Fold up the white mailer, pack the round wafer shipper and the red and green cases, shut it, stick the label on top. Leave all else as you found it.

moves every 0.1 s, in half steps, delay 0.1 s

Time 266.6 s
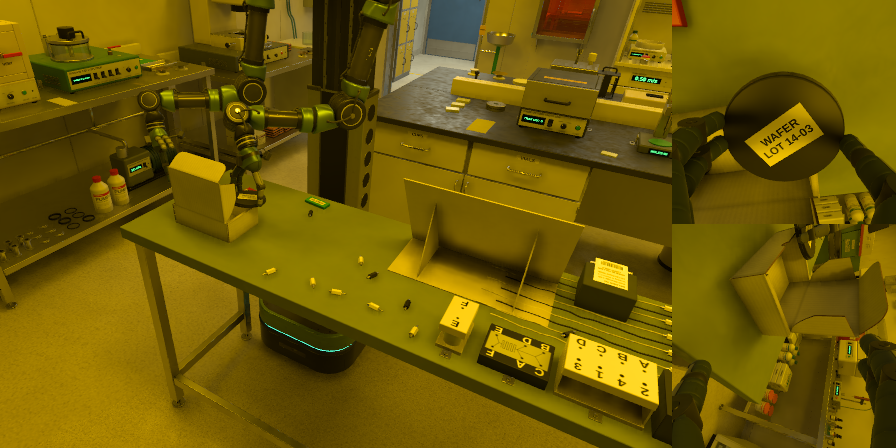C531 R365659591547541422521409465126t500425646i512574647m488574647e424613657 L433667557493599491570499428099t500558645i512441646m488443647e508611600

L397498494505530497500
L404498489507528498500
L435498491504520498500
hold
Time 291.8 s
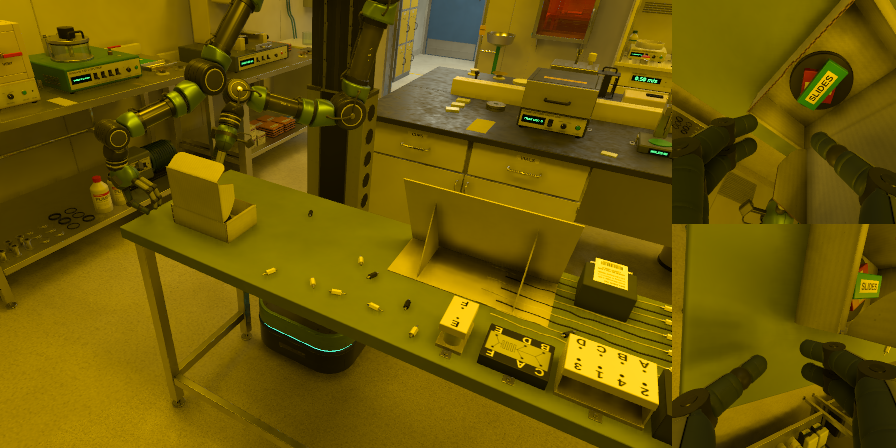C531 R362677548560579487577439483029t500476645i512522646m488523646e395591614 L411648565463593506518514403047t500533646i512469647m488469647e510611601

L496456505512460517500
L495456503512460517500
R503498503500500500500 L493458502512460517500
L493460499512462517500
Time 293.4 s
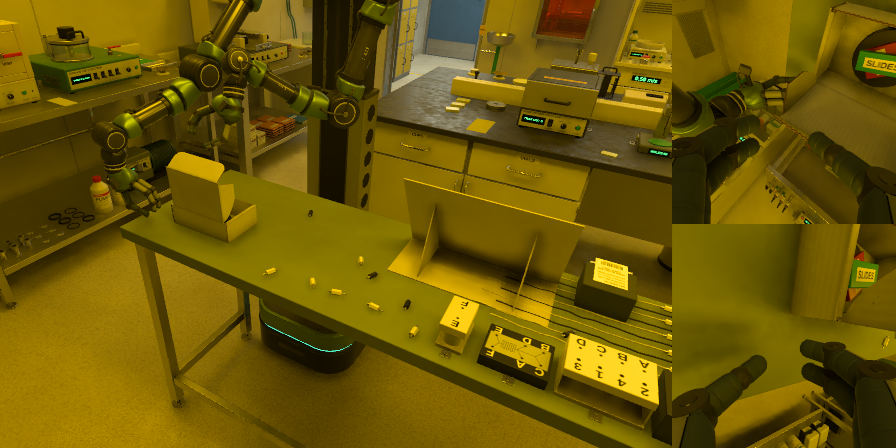C531 R362677547560579487577438483030t500476646i512522646m488523646e394590613 L403622561431569477572561466042t500530646i512471647m488471647e505610600

L489480486516460518500
L490482484515462517500t500499500i500501500m500501500
L488486483515462517500
L487488481515462517500
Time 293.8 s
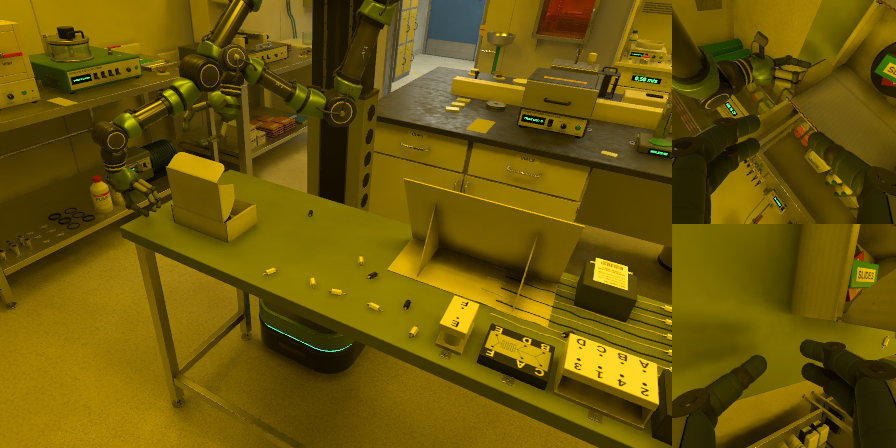C531 R362677547560579487577438483030t500476646i512522646m488523646e394590614 L400619558431564466570571489041t500530646i512471647m488472647e502609599

L486490479516462515500
L486492479516462515500
L486494476516460515500
L485498475516460515500t500499500i500501500m500502500
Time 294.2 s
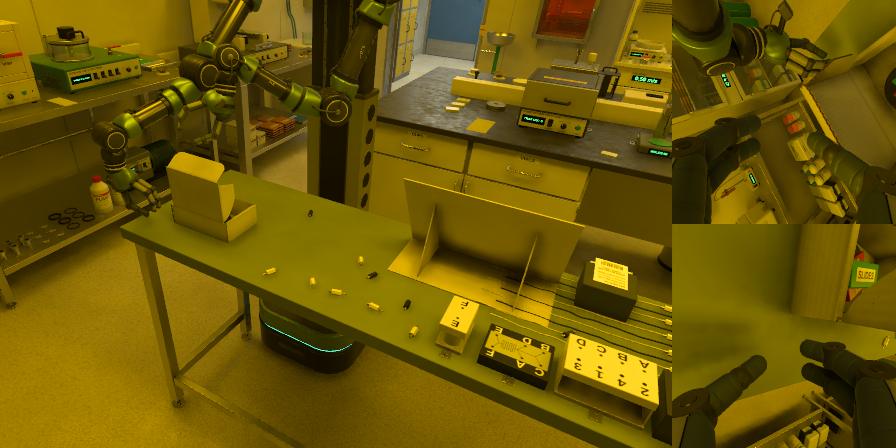C531 R362677547560579487577438483030t500476646i512522646m488523646e394590614 L397618554434561456563577513041t500530646i512471647m488472647e498607598

L483500473517460514500m500501500
L483504471517462514500
L482506468517460514500
L484508469516462513500
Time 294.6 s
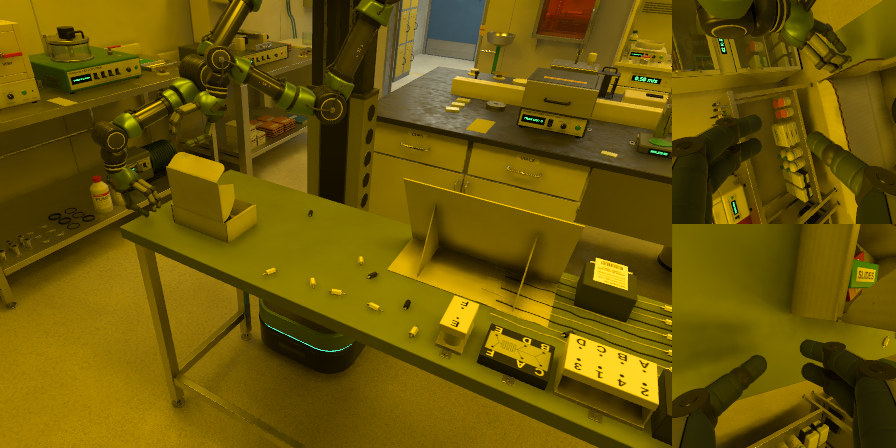C531 R362677547560579487577438483030t500476646i512522646m488523646e394590614 L394619548441561446550579535039t500529646i512472647m488473647e493605595

L489506478512474507500
hold
L501498498
hold
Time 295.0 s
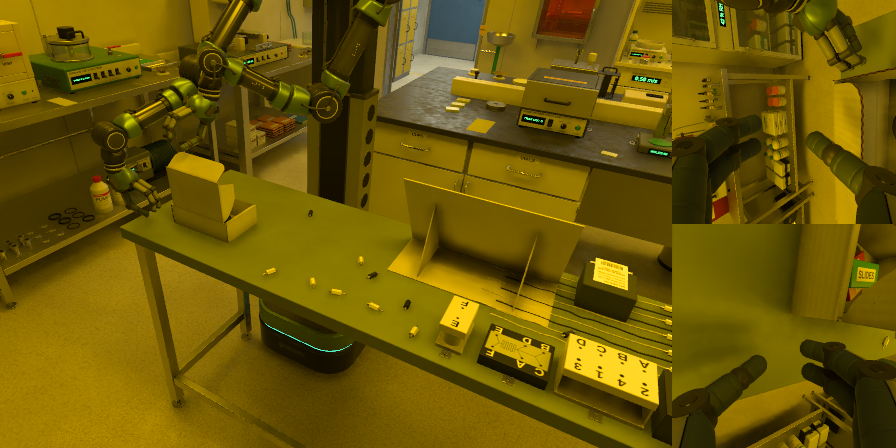C531 R362677547560579487577438483030t500476646i512522646m488523646e394590614 L392620545446562443543578545039t500529646i512472647m488473647e491604594

hold
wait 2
R504494501
R506494502
hold
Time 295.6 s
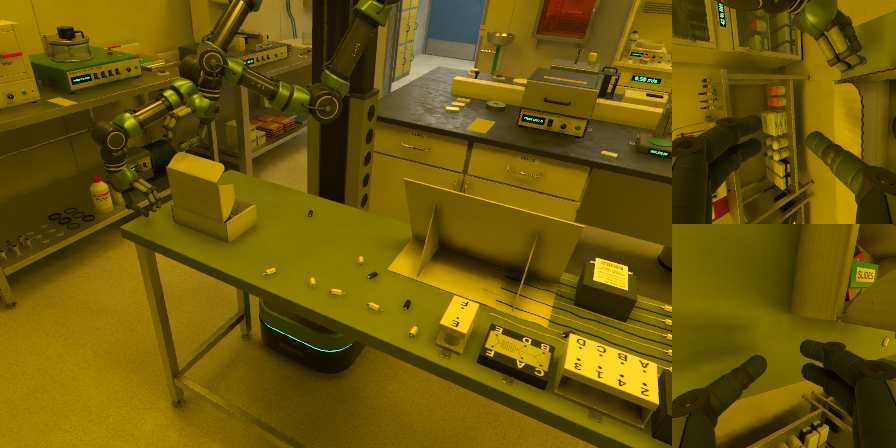C531 R362677548560579487577438483030t500476646i512522646m488523646e395591614 L392620545446562443543579545039t500529646i512472647m488473647e491604594

hold
hold
R525504492 L501514498
R546510481 L498530493500498500500
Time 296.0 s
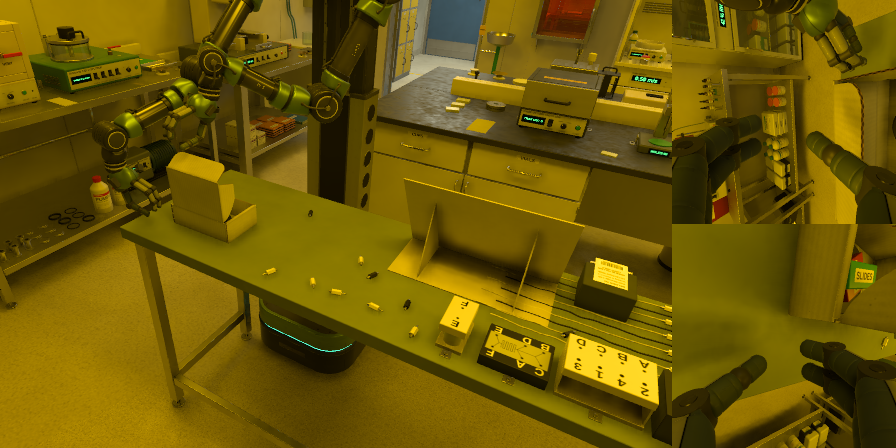C531 R363677547560579486577438483030t500476646i512522646m488523646e395591614 L392620545446562443543579545039t500529646i512472647m488473647e491604594

R562514478 L496542486
R561512482 L494542482
R549510496 L497536487503500497500
R533504506 L500530497
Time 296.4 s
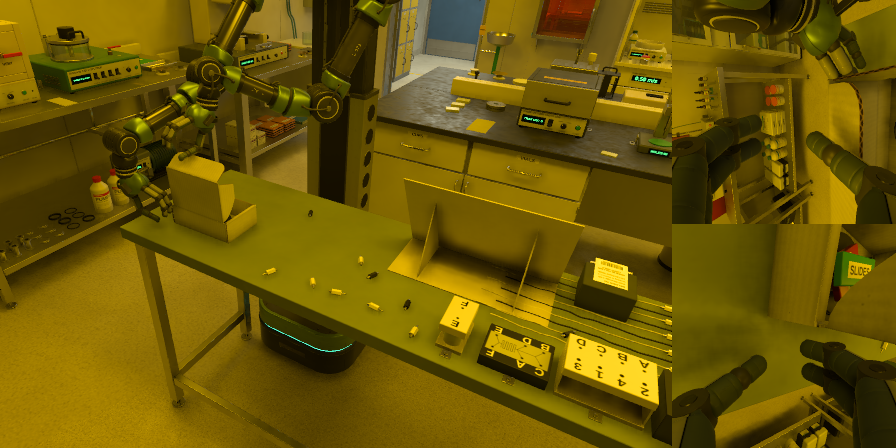C531 R373679544560579487577439483030t500476646i512522646m488523646e401594614 L390628542447562443543578546039t500529646i512472647m488473647e491604593

R518500512 L503530505505500497500
L507528511505500497500
L515524525505500497500
L524518543503500497500
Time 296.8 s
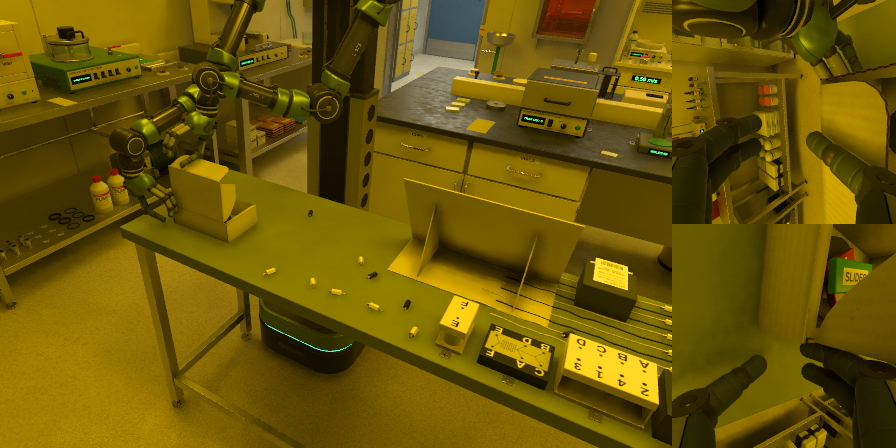C531 R375680545560579486577438483030t500476646i512522646m488523646e403596616 L391632544448565445545576548039t500529646i512472647m488473647e491604593

R503498500 L533518555503500497500
L536524560504500495500t500501500
L535530559507500495500t500503500
L531534556509500492500t500503501i500501500m500501500
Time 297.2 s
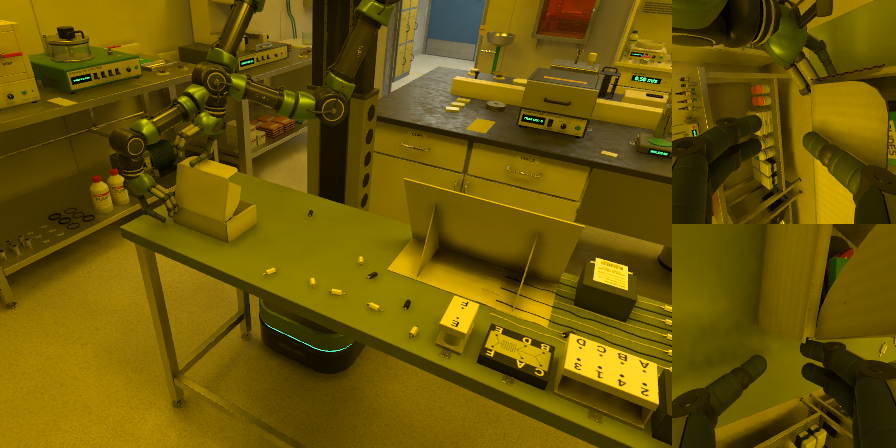C531 R375680545560579487577438483030t500476646i512523646m488523646e403596616 L396636554450568447547573550035t500525645i512472647m488473647e497607598

L528540551510500490500t500504501
L525544549513500487500
L523550545514500486500t500505501i500501500
L521552540517502485500
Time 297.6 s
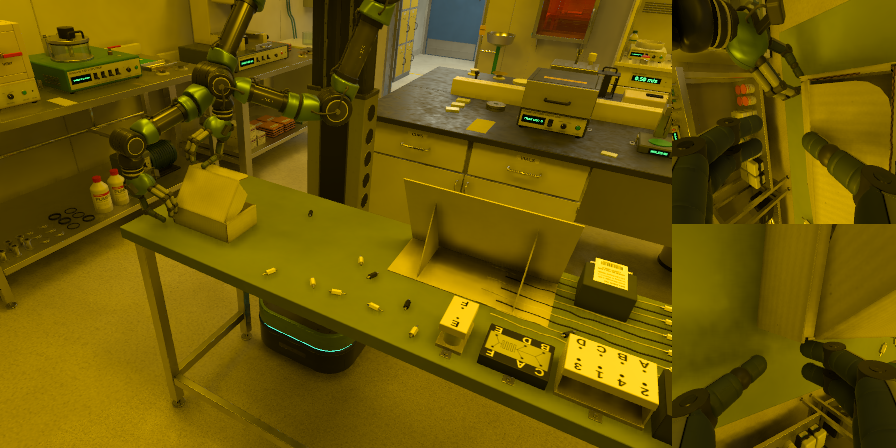C531 R375680545560579487577438483030t500476646i512523646m488523646e403596616 L400643562454574451551567554034t500525645i512473647m488474647e499608599

L521552535517500485500t500506502
L519552534516500487500
L519546534510500490500
L521540535
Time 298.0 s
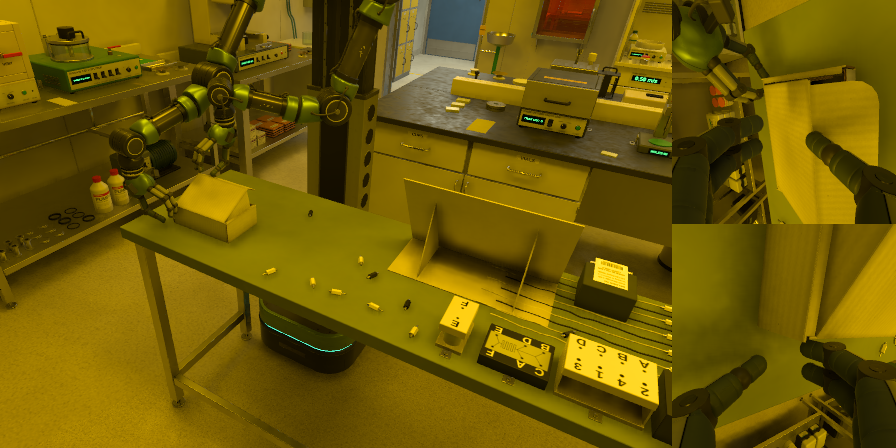C531 R375680545560579487577438483030t500476646i512523646m488523646e403596616 L404653569461583459556556560038t500529646i512474647m488474647e500608600

L521536535503500497500t500502500
L519532531
L510526513t500501500
L501518496t500500499
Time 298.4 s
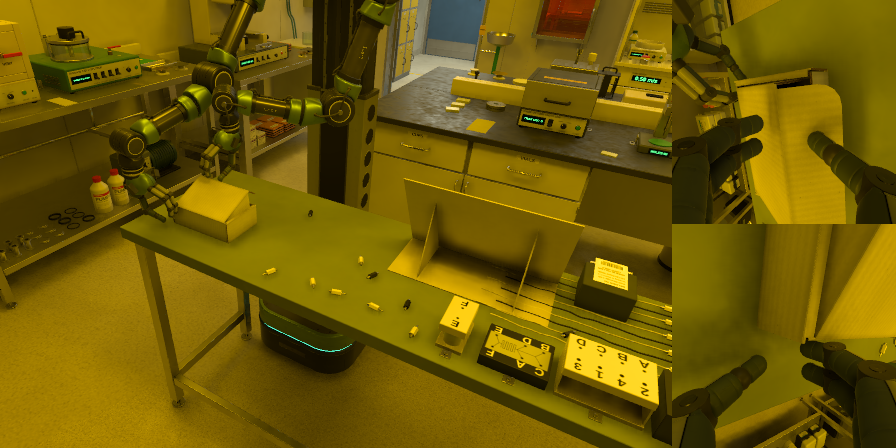C531 R375680545560579487577438483030t500476646i512523646m488523646e403596616 L407659574463584460557555561039t500530646i512474647m488474647e502609602

L493512484
L491510480m500501500
L493498484t500493499i500504499m500505499
L494486485t500485496i500511497m500511497
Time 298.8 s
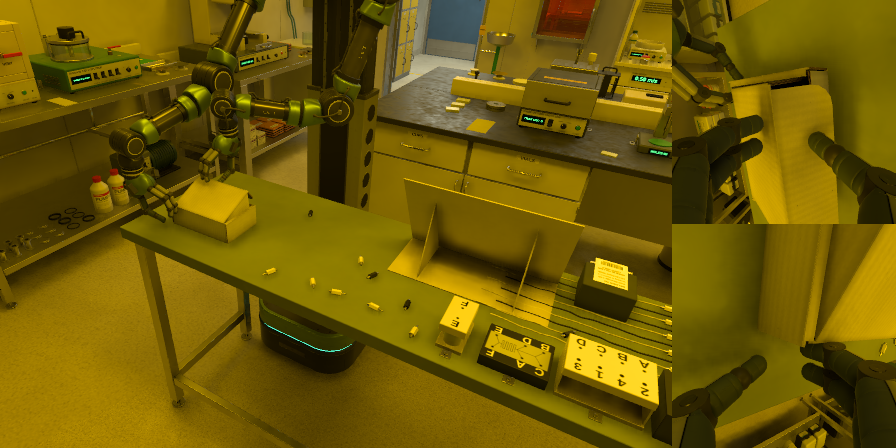C531 R375680545560579486577438483030t500476646i512522646m488523646e403596616 L405661571463584460557554561038t500530645i512474647m488475647e501609601

L494480485t500476492i500517494m500517494
Ri500501501 L493482484t500478492i500516495m500515495
L492490481t500506503i500495502m500492502
L491498480t500513505m500487504
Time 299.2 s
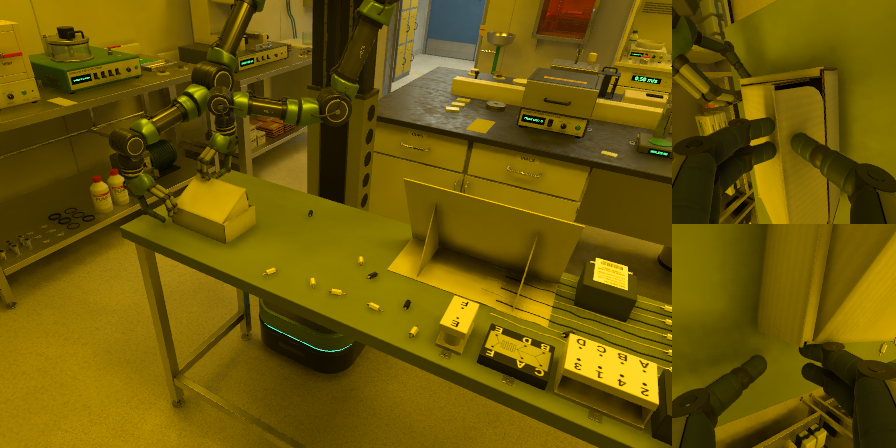C531 R375680545560579486577438483029t500476646i512521646m488523646e402596616 L404658569463584460557554561011t500514641i512485644m488487643e499608600

Ri500503501 L493510484t500515506i500488504m500486504
Ri500504501 L494522488t500510503i500496501m500495501
Ri500505501 L499532492t500505502
L501536493t500501501
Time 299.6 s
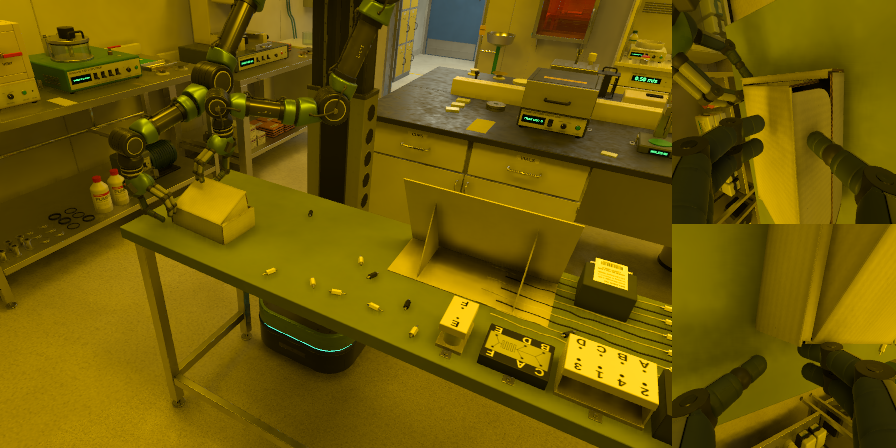C531 R375679545560579486577438483029t500476646i512520646m488523646e402595616 L403661567463584461558554561039t500531646i512475647m488475647e497607599

R505500504500498500500i500506501 L504536501t500492498i500506498m500504499
Ri500506501 L510530510t500490497m500504499
Ri500506501 L516514518500500500500t500490497
Ri500506501 L524500522i500502500
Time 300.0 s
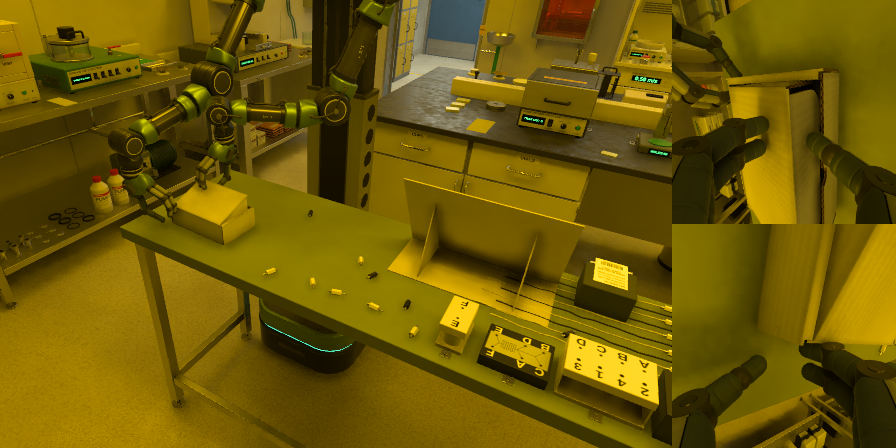C531 R375680545560579487577438483029t500476646i512522646m488523646e402595616 L404666568463584460557554561032t500527645i512477646m488478646e499608599

L528490523i500505499
Ri500501500 L531490522501502498500t500497500i500506499m500502500
Ri500497500 L525504520t500497500i500504499
L516522518i500503500m500502500
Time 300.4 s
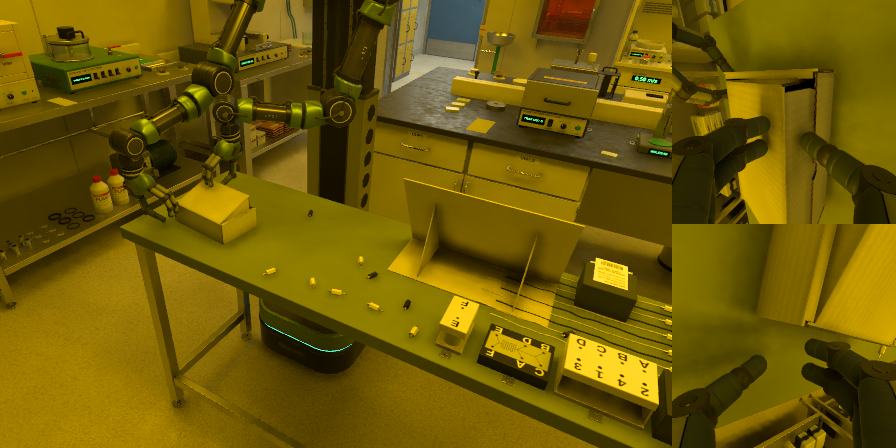C531 R375680545560579487577438483031t500476646i512526647m488523646e403596616 L409665572463585461558553561026t500523644i512480646m488479646e503609601

L511534514t500502501i500497501m500498501
L507532511i500497501
Li500497501
L503508503i500498501
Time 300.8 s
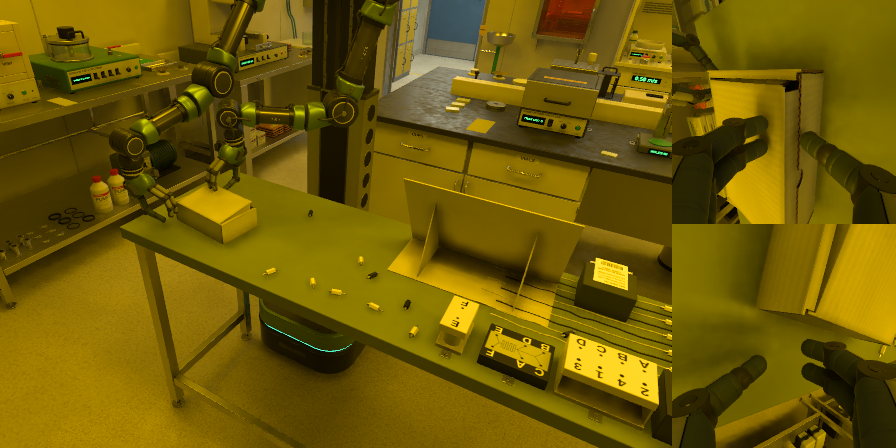C531 R375680545560579487577438483030t500476646i512523647m488523646e403596616 L410670574464585461558553561029t500524645i512477647m488478646e505610602

Lm500499500
L502498501i500499500
L502498501
L503508503
L505522504i500501499
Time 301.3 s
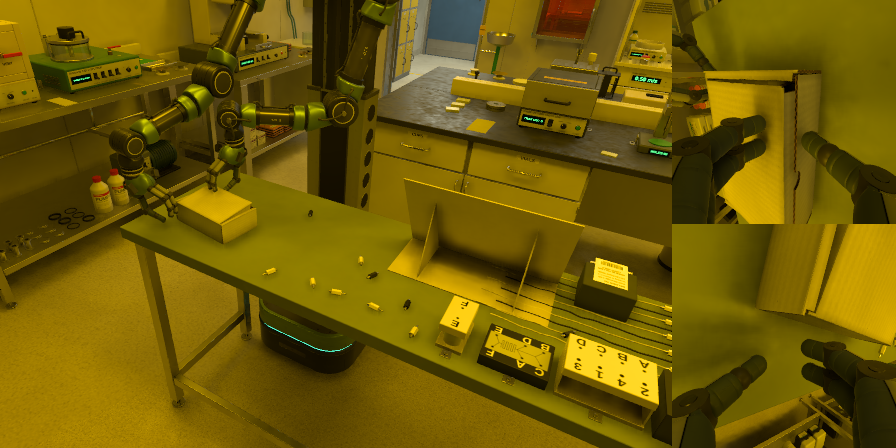C531 R375680545560579487577438483030t500476646i512523647m488523646e403596616 L410670574464585461558553561031t500524645i512476647m488477646e505610602

L506528505
L505526504m500501500
L503516503i500502500
hold
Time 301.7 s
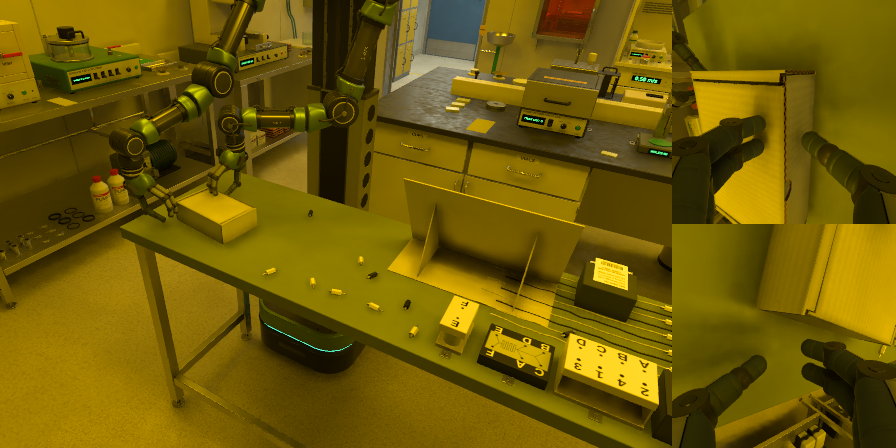C531 R375680545560579487577438483030t500476646i512523647m488523646e403596616 L410675574464585461558553561032t500524645i512476646m488475647e505610602

Li500503500m500503500
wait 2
Lm500504500
Li500504500
R494496501 L503490503
R481492498 L505472504m500504499
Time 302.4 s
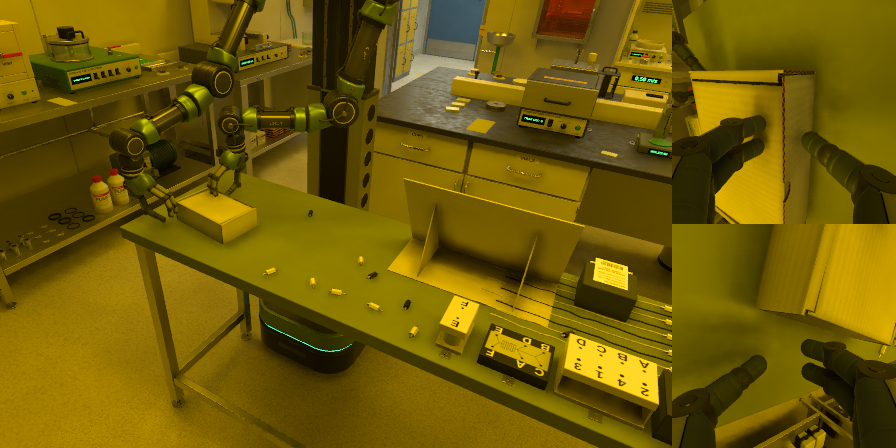C531 R375680545560579487577438483030t500476646i512523647m488523646e402596616 L410675574463584461558554561031t500524645i512476647m488476647e505610602

R465482508 L505456504
R454468522 L503446505i500499500m500500499
R448458535 L503458505i500498500m500498500
R446454541
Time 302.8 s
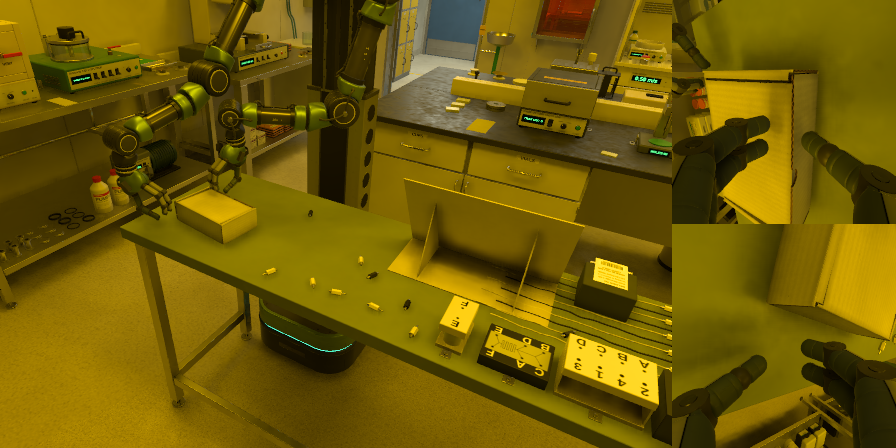C531 R369677546560579487577438483030t500476646i512523647m488523646e400594616 L411669575464585461558553561028t500524645i512479647m488479646e506610602

R459464531 L502490501
R478480518
L501498498
hold
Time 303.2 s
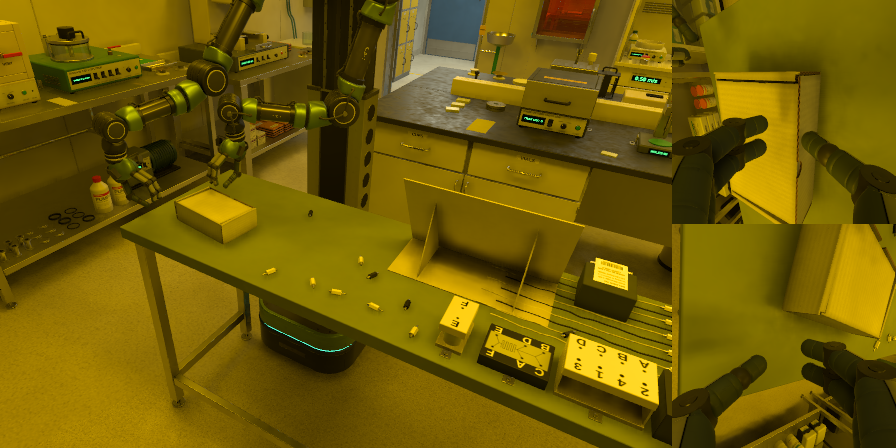C531 R361671552560579487577438483030t500476646i512523647m488523646e397595619 L410666575464585461558553561030t500524645i512477647m488477646e506610602

hold
R503460500 L540490479506502505500t500502500i500498500m500498500
R503420500 L578482455511504509500t500503500i500497500m500497500
R504392501 L606478436512506510500i500497500
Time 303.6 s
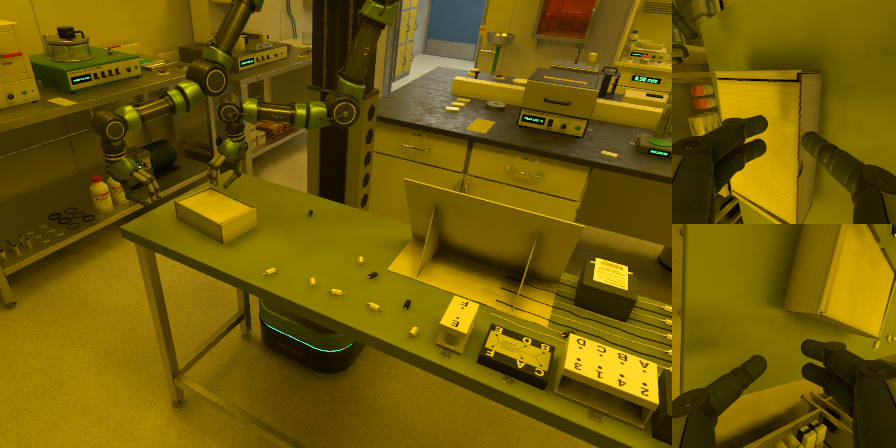C531 R361668552560579487577438483030t500476646i512523647m488523646e398596620 L414665573462585463558553562031t500525645i512477647m488477646e511612602

R506392502 L610478432511506512500
R506424502 L608478431510504513500
L605478431509504515500
L604480432506504515500
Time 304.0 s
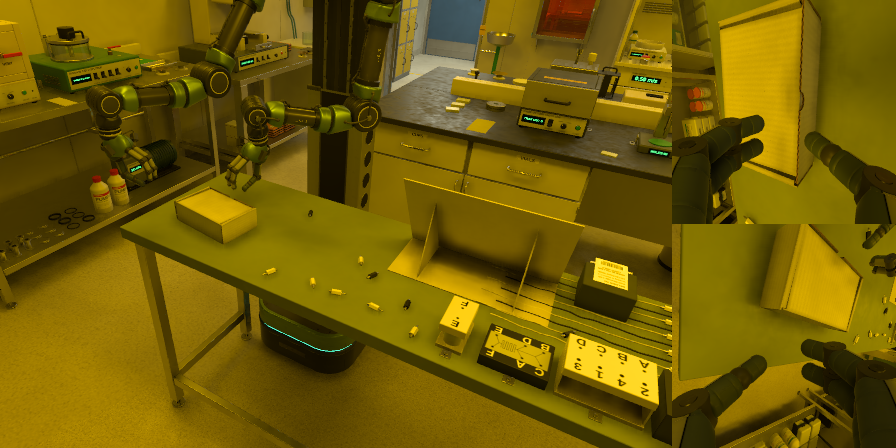C531 R362651552560579487577439483030t500476646i512523647m488523646e399597621 L433661561454584471556552564036t500527645i512474647m488475646e526614605

L605480434503504515500
L606480436500502516500
R502498501 L609478439497500516500
L610478440497500516500
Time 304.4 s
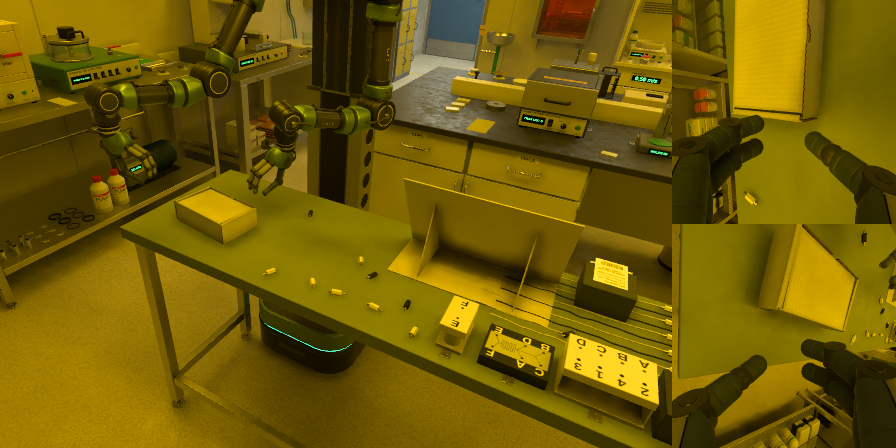C531 R361651552560579487577438483030t500476646i512523647m488523646e399597621 L451657549445580475552556564036t500527645i512474647m488474646e535614611

L614480443496500515500
L613480447494500513500
L613478450493498512500
L615478457493496512500
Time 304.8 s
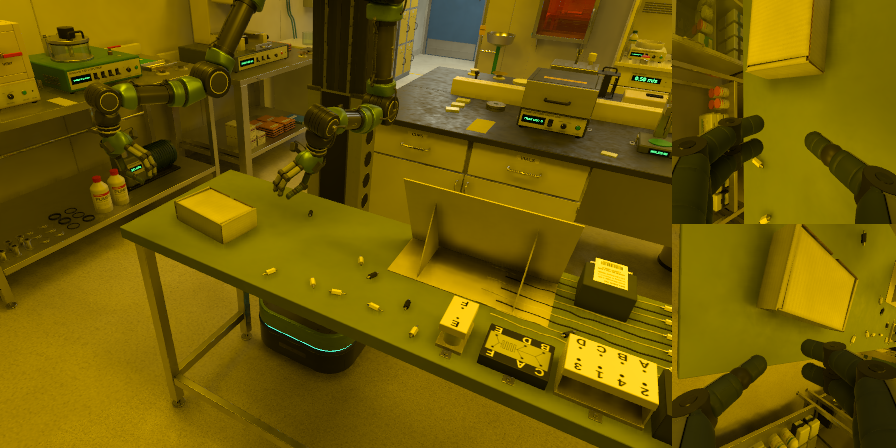C531 R362651552560579487577438483030t500476646i512523647m488523646e399597621 L471653538438574474547562563036t500527645i512474647m488474646e537613619

L617476461491496511500
L619476468490496510500
L621474475487496507500
L622472483485494506500
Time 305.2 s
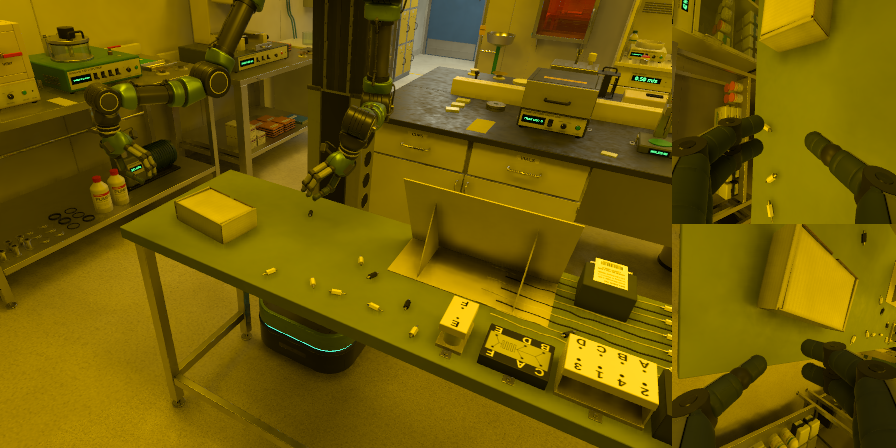C531 R361651552560579487577438483030t500476646i512523647m488523646e399597621 L491649531433567469541569560036t500527645i512474647m488474646e532612623

L622470493482492503500
L620466507482490500500
L617462521478490498500
L612460537478490495500
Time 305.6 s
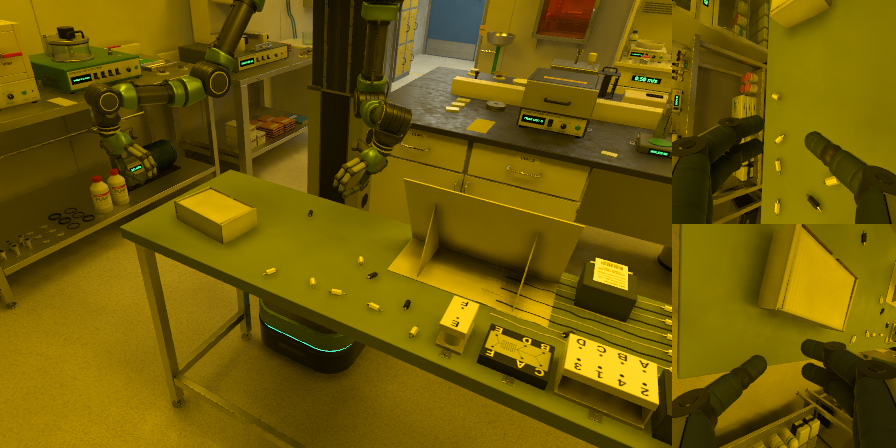C531 R362651552560579487577438483030t500476646i512523647m488523646e399597621 L513643530433561459536576554036t500527645i512474647m488474646e526612627

L603456550476488491500
L592454567476486485500
L578454576477488484500
L550468556484492487500
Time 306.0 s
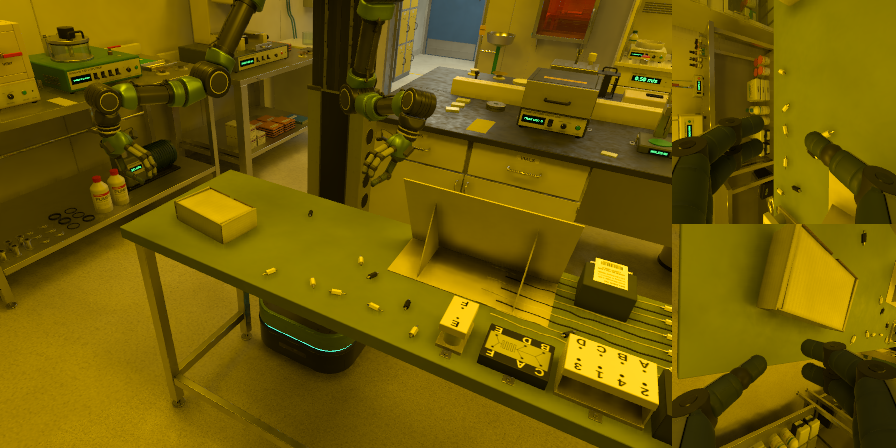C531 R362651552560579487577438483030t500476646i512523647m488523646e399597621 L530636537438558447537581546036t500527645i512474647m488474646e517609632

L523484529
hold
hold
hold
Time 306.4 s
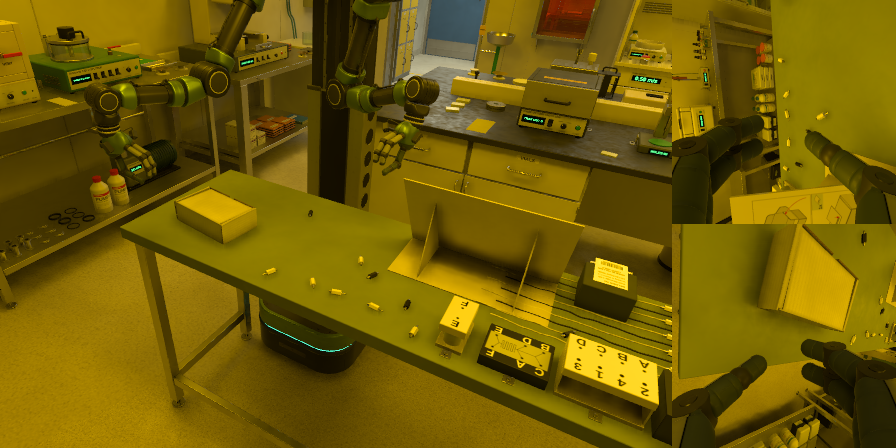C531 R361651552560579487577438483030t500476646i512523647m488523646e399597621 L535632544443557441540582541036t500527645i512474647m488474646e508607635

hold
hold
L503500503
R500500503 L503500503
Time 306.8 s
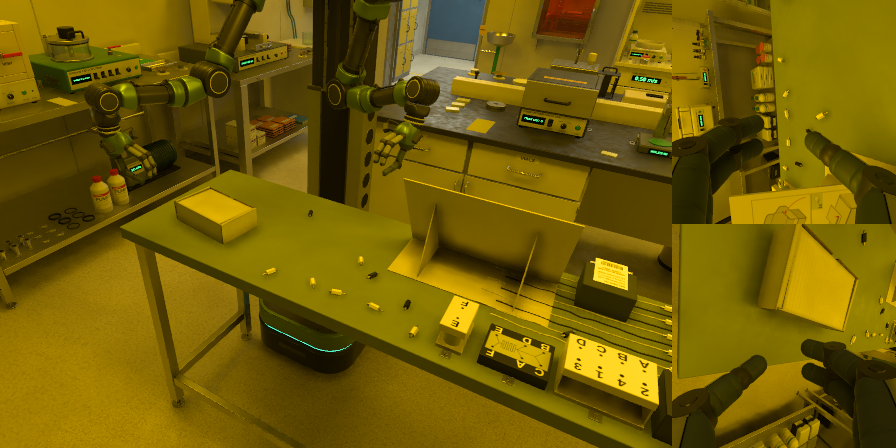C531 R362651552560579487577438483030t500476646i512523647m488523646e399597621 L536632544443557441540582542036t500527645i512474647m488474646e508607635

hold
hold
hold
hold
B499504501
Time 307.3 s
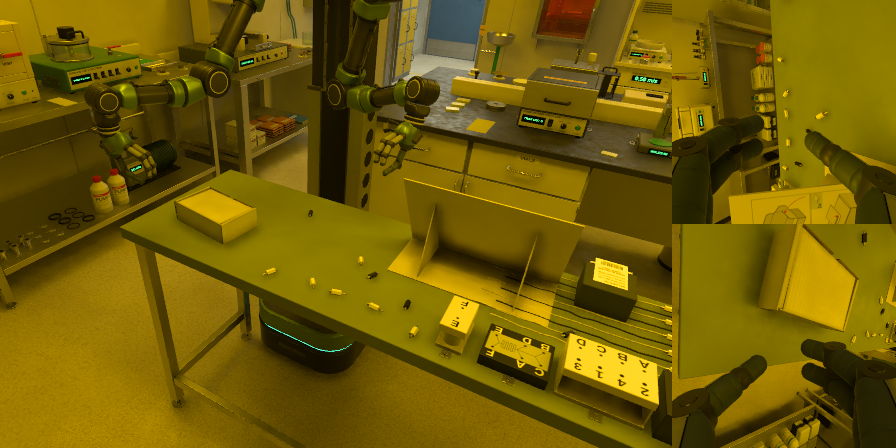C531 R361651552560579487577438483030t500476646i512523647m488523646e399597621 L536632544443557441540582542036t500527645i512474647m488474646e508607635

B497511504
R504496501 B495520506
B494528508
B492536511
